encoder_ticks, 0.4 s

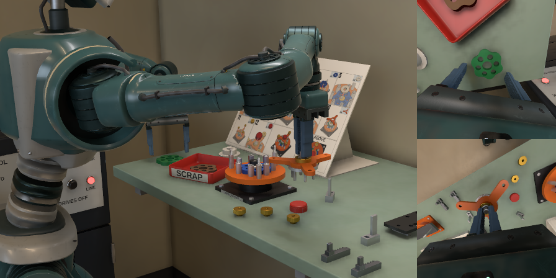R joints 101 51 -92 107 -82 94 -125, 443 -223 174, 1 0 -100, -1 100 0, 11. L joints 106 82 -122 119 -96 75 -66, 355 376 35, 1 0 -100, -97 23 -1, 85. Torso joints 390. Base. Camera -191 -1375 554, 34 90 -26, 93 -36 -4
3202,2633,998,3262,1119,3117,626,11,3253,2984,665,3401,955,2897,1294,85,390,0,0,2048

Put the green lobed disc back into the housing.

3203,2632,999,3262,1120,3119,627,0,3242,2980,661,3397,948,2883,1297,85,391,0,0,2048
